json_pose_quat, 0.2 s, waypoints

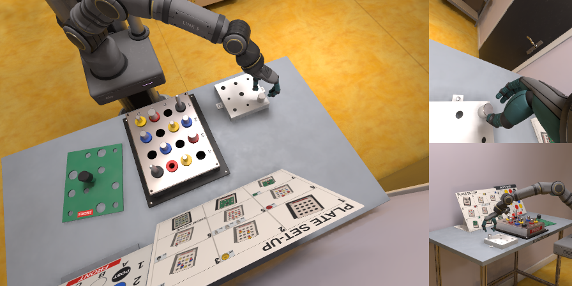R 458 466 75, -1 0 -100, 67 74 -1, 33, tips 12 16 104, 18 62 105, 3 62 105. Base. Camera 786 160 660, -35 13 -93, 39 92 -1
{"arm": {"position": [0.458, 0.466, 0.075], "rotation": [0.003, -0.361, -0.933, 0.002], "gripper": 0.033, "thumb": [0.012, 0.016, 0.104], "index": [0.018, 0.062, 0.105], "middle": [0.003, 0.062, 0.105]}, "base": [0.000, 0.000, 0.000]}

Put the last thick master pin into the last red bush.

{"arm": {"position": [0.458, 0.467, 0.074], "rotation": [0.003, -0.361, -0.933, 0.001], "thumb": [0.013, 0.016, 0.104]}}
